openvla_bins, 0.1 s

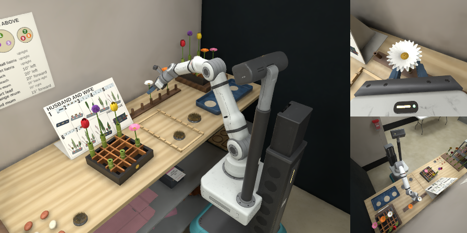R -161 -166 1808, -69 48 54, 21 -57 79, 36. Base. Camera 1034, -2 -81 -58

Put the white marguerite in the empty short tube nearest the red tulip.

128 128 128 128 128 128 0 128 128 128
